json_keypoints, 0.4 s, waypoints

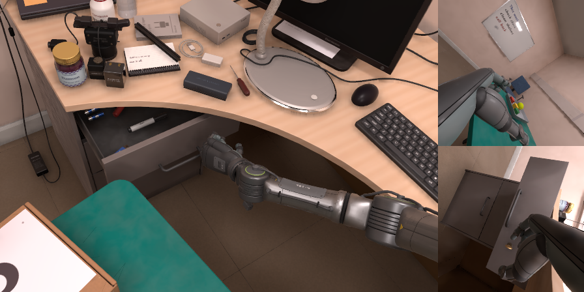R 556 -777 608, -3 -90 -44, 99 3 -12, 47, tips 18 11 148, 18 100 149, 7 52 89, -12 48 79, -25 46 71. L 629 330 866, 84 -55 5, -54 -84 -6, 114, tips 18 13 147, 25 -124 148, 5 -124 149, -15 -125 145, -33 -123 122. Camera 490 -29 1622, 6 -59 -80, -97 -21 8
{"right": {"points": [558.9, -669.4, 660.2, 522.1, -778.2, 611.8, 589.0, -776.3, 603.6], "thumb": [17.5, 11.0, 147.7], "index": [18.3, 100.2, 149.4], "middle": [7.0, 52.2, 88.6], "ring": [-11.9, 48.2, 79.0], "little": [-25.1, 46.3, 71.1]}, "left": {"points": [528.3, 396.1, 860.3, 592.1, 274.3, 862.3, 665.2, 386.6, 869.8], "thumb": [17.9, 12.6, 147.0], "index": [25.1, -124.1, 148.4], "middle": [4.7, -124.5, 149.1], "ring": [-14.9, -125.3, 144.7], "little": [-33.4, -123.0, 122.4]}}

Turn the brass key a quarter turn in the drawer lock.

{"right": {"points": [553.2, -669.5, 652.6, 511.9, -779.0, 609.9, 578.7, -782.3, 606.3], "thumb": [17.4, 10.6, 148.1], "index": [18.9, 100.1, 149.4], "middle": [7.5, 52.2, 88.4], "ring": [-11.9, 48.3, 79.1], "little": [-24.8, 46.3, 71.0]}, "left": {"points": [528.2, 396.1, 860.1, 591.9, 274.3, 862.3, 665.0, 386.6, 869.8]}}
